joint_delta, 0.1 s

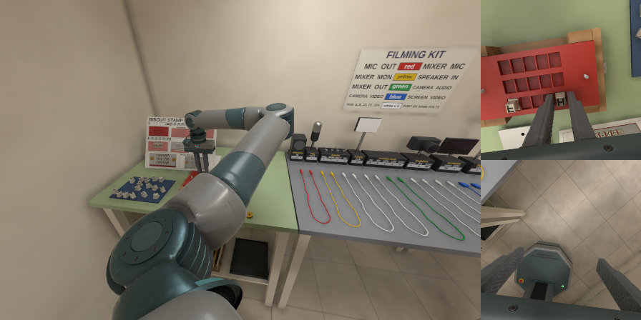R joints 117 29 -91 107 -63 95 -101, 514 -95 257, 0 0 -100, 0 -100 0, 128. L joints 102 24 90 104 80 82 104, 267 730 73, 0 0 -100, -78 63 0, 24. Torso joints 618. Base. Head 60 31. Camera 100 80 527, 43 74 -51, 86 -50 0

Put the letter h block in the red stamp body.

L507499490498491506501505
